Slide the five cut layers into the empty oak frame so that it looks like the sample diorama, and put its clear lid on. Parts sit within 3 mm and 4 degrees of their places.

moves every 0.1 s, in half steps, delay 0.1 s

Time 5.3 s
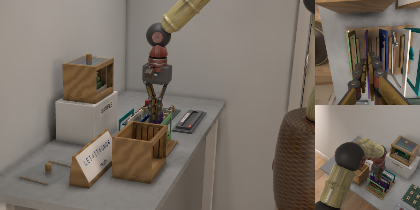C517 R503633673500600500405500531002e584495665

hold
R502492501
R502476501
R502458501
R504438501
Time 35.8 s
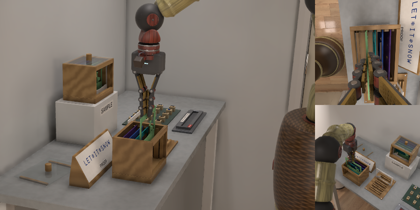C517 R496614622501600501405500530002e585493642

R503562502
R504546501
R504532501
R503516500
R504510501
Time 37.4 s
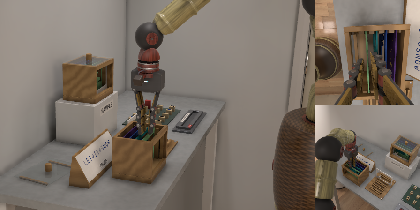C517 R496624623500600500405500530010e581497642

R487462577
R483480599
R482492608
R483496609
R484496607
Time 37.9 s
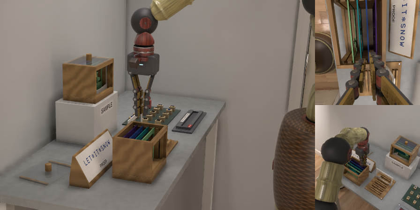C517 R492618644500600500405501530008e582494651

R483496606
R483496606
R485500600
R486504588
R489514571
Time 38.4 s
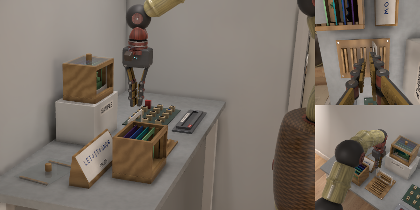C517 R486618671500600499405501530008e578497664

R494524553
R498522530
R501512513
hold
hold
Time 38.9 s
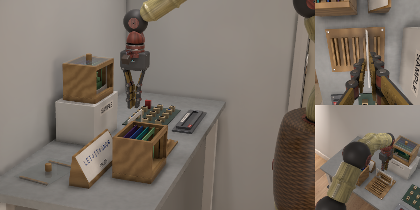C517 R484623679501600500405501530008e575500667

R504496501
R504500501500502500509
R503512502
R503528502
R504536501
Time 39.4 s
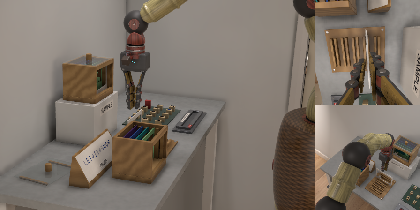C517 R485625679500600500405500531008e575501667

R503534500
R506526499
R511518498
R510508500
hold
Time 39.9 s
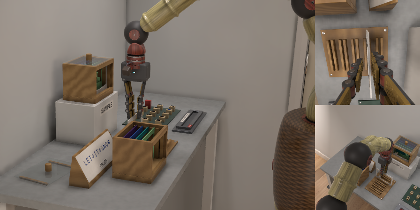C517 R486633678501600500405501531017e573504667

R502496501
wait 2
R503496500499500502483
hold
R503496502
hold
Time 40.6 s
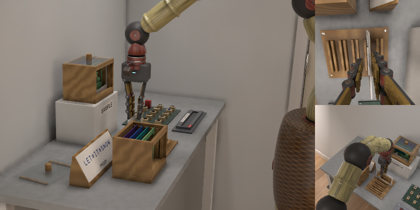C517 R486633678500600500405500531015e573504668

hold
hold
hold
hold
hold
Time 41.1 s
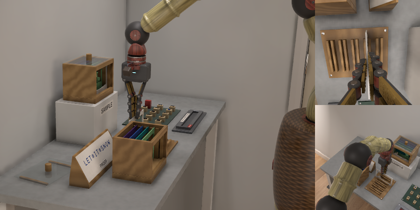C517 R486633679500600500405500531002e573504668

hold
R504486501
R504466501
R503442500
R503426500
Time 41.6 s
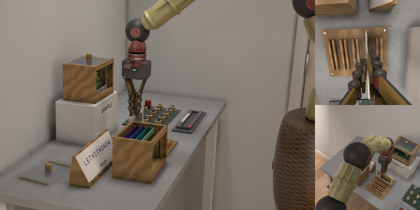C517 R486629678500600500405500531002e574502667

R503412502
R503398502
R504390495
R507388483
R514406456
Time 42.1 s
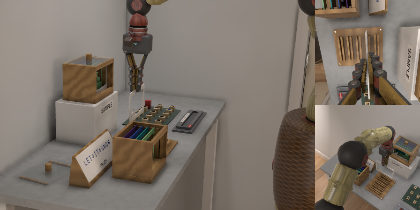C517 R486606678499600500405500531002e582494666

R525438422
R529472395
R531490385
R531496385
R532496387
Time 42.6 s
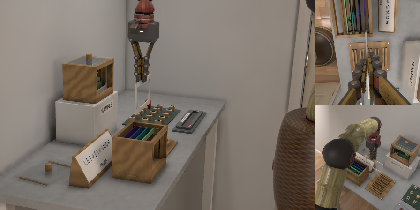C517 R492595655500600500405500531002e590487658

R531496392
R529496398
R527498408498498499500
R523502420
R520506435
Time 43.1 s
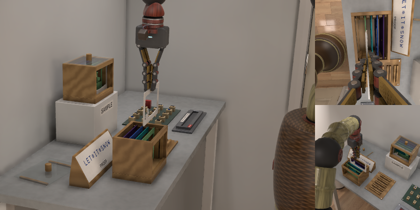C517 R499595628500600501405500530002e595485647

R515512452
R511512471
R508508489
R506500499499500502500
R503496502
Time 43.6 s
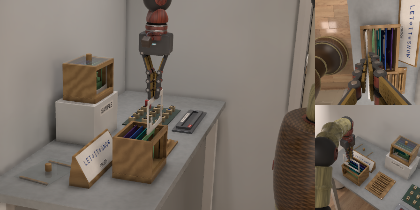C517 R501598620500600500405500530002e595486644

hold
hold
R501504498
R501512498
R502520501
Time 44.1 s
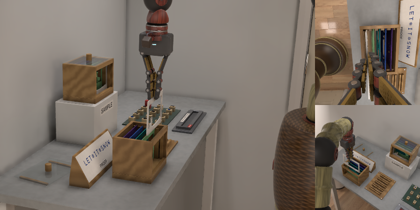C517 R501599620500600500405500530002e595486644

R502522501
R503526502
R504528501
R504538501
R503550500
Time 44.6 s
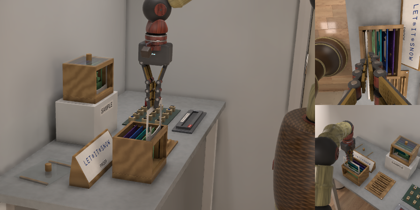C517 R501606620500600500405500530002e592488643

R502562501
R502566501
R503562502
R503550502
R504534501
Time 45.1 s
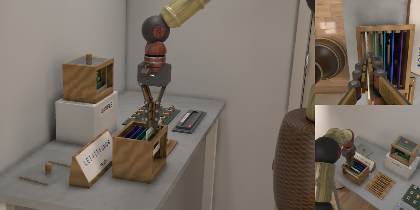C517 R501623620500600500405500530002e586494642

R504520501
hold
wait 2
R502496501500500500538
hold
R502494501
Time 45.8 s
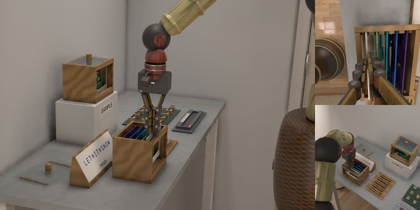C517 R501627620500600500405500530002e584495641

hold
hold
hold
R504498501
hold
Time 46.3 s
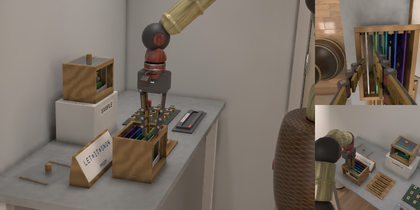C517 R501626620500600500405500530030e584495641

hold
hold
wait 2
R503494502
hold
R502484501500498500500
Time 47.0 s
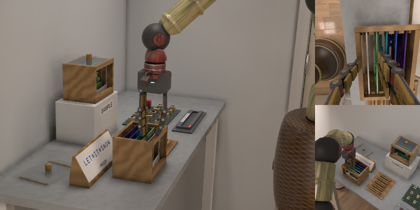C517 R501626620500600500405500530043e585495641

R497468500500496500500
R483454500500488500500
R463454503500476500500
R442466502500462500500
R424480502500448500500
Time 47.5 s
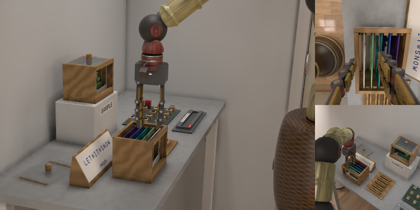C517 R496618620500600500402500519044e583495642

R417492502500440500500
R419496503500436500500
R424496502502436501500
R429494503500436503500
R429494503499436502500
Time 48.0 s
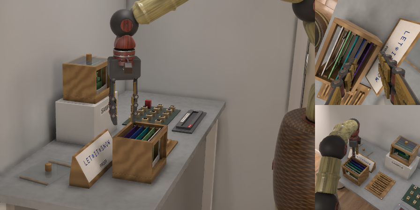C517 R477617620501600500404501472044e571504641

R426496503499436502500
R420498501499436502500
R416500501500436503500
R423514501502442501500
R442538502502450501500
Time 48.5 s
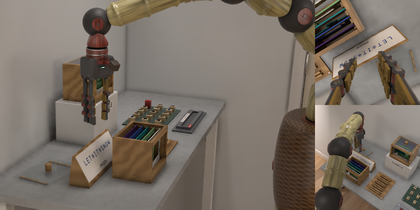C517 R454617620500600500438500421044e554525640

R464554501499464502500
R483554503499482502500
R498538503
hold
R504500501
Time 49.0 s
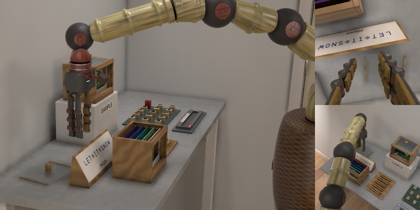C517 R447629620501600500456501410044e548536639

hold
hold
hold
hold
B502501500
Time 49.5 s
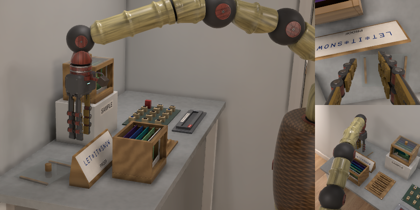C517 R447630620500600500456500410044e548536639

B507504500
B515509500
B523513500
B528516500
B531518500
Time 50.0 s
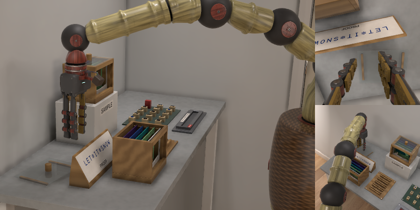C517 R441629619500600500456500410044e542537638

B531518500
B528517500
B523514500
B516509500
B508504500
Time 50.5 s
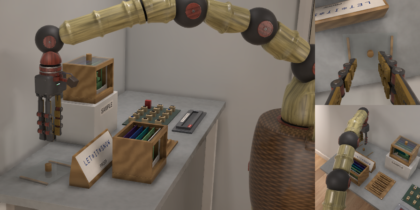C517 R424630617500600500455500410044e527535636

hold
hold
hold
hold
hold
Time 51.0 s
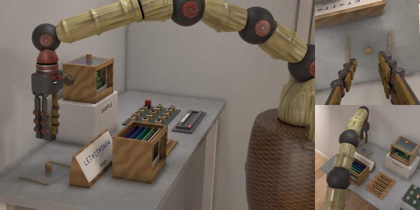C517 R423629617500600500455500410044e524535635

hold
hold
hold
hold
hold
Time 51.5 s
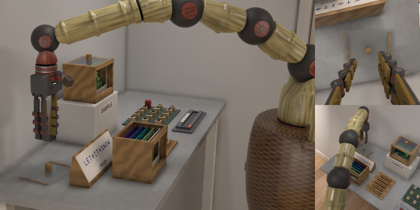C517 R422629616500600500456500410044e524535635

R504510501
R503526502
R503542502
R502548501
R504554501
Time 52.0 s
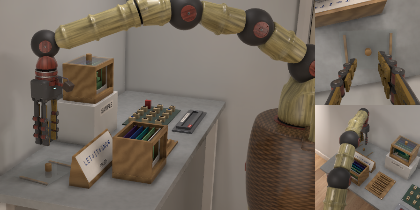C517 R422636616500600500455500410044e523539635

R504556501
R503552502
R503546502499502502500
R502538501
R504532501
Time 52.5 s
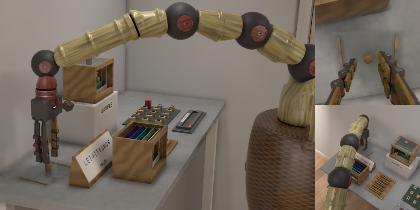C517 R422649617501600500455500411044e521545635

R504528501
R504522501
R504510501
R504502501
hold
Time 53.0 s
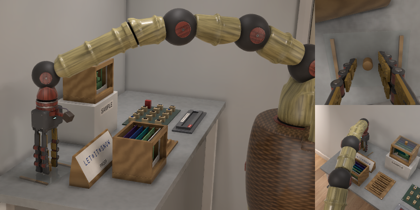C517 R422656616500600500455500411044e520549635

hold
R503494502502500501460
R503494502502500501460
R503494500500500500460
hold
R503496502500500500460
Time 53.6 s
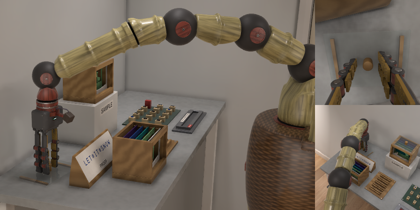C517 R422656616500600500455500411038e520549635

hold
hold
hold
hold
hold
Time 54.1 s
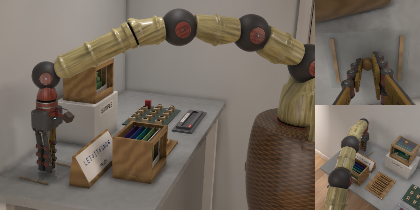C517 R422656616500600500455500411018e520549635

R504486501
R504468501
R504444501
R504428501
R504416501
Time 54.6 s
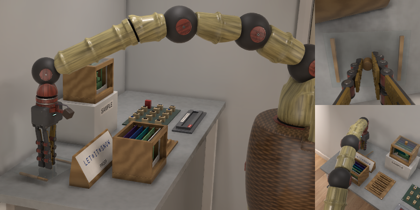C517 R422651616500600500455500411018e521546635

R504406501
R503396502
R505388504
R521394505500498500500
R549408508500496500500
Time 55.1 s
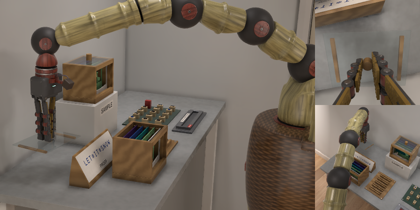C517 R422628616500600500455500411018e524535635

R579436513500494500500
R602464517498494499500
R613486518498492499500
R613496518500492497500
R613498518501492498500
